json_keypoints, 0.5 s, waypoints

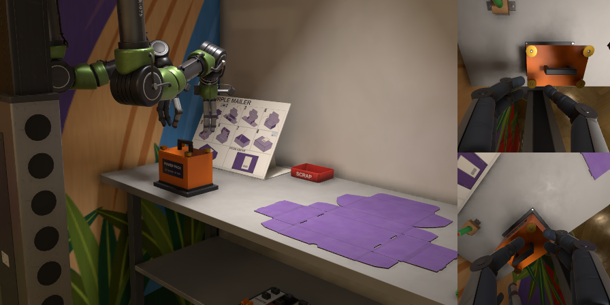R 463 -71 1018, 0 0 -100, -57 -82 0, 30, tips 0 -24 145, 12 23 147, -12 23 147. L 410 60 1019, 0 -1 -100, -9 -100 1, 30, tips 0 24 146, 12 -22 146, -12 -22 146. Base. Camera -584 -1236 1285, 68 70 -22, 72 -70 1
{"right": {"points": [463.8, -70.4, 1137.7, 477.6, -50.1, 1017.6, 449.0, -91.0, 1017.7], "thumb": [0.0, -23.7, 145.4], "index": [11.5, 23.3, 147.0], "middle": [-11.5, 23.3, 147.0]}, "left": {"points": [410.1, 60.6, 1139.0, 407.8, 35.2, 1019.2, 412.0, 84.6, 1018.9], "thumb": [0.0, 24.3, 145.5], "index": [11.5, -22.4, 146.5], "middle": [-11.5, -22.4, 146.5]}, "base": [0.0, 0.0, 0.000]}

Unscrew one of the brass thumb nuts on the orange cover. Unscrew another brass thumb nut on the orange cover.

{"right": {"points": [465.3, -61.6, 1074.7, 486.8, -49.4, 954.6, 442.8, -74.1, 954.8], "thumb": [0.0, -24.0, 145.5], "index": [11.5, 23.4, 147.1], "middle": [-11.5, 23.4, 147.1]}, "left": {"points": [373.8, 68.3, 1104.8, 369.3, 42.0, 985.2, 398.1, 82.3, 985.6], "thumb": [0.0, 23.8, 145.9], "index": [11.5, -22.8, 146.6], "middle": [-11.5, -22.8, 146.6]}}
